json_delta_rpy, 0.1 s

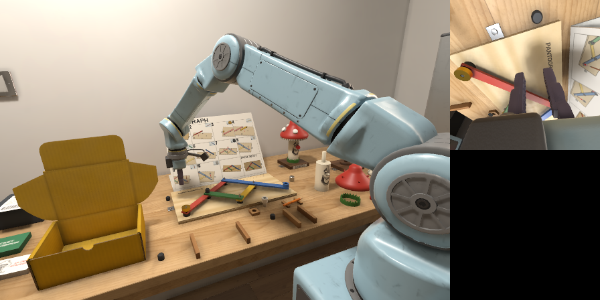R 302 -591 82, 0 0 -100, -5 -100 0, 24. Base. Camera 377 144 403, -30 -91 -29, -94 33 -5

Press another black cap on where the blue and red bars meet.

{"arm": {"position": {"x": 11.1, "y": -5.3, "z": -4.4}, "rotation": {"roll": 0.1, "pitch": 0.1, "yaw": 0.6}}}
